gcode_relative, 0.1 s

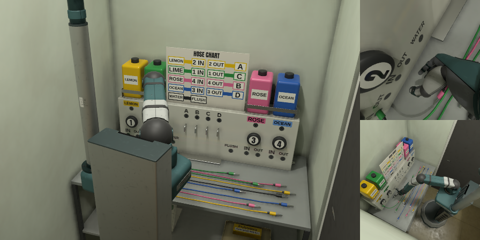R 620 373 77, 33 81 -48, 37 -58 -73, 26, tips 15 18 124, 15 76 125, 7 43 74. Base. Camera -812 -524 1072, 80 40 -45, 45 -89 1

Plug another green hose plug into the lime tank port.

G91 G1 X0.9 Y-23.7 Z-0.7 A-4.0 B-1.3 C4.4 S26.6
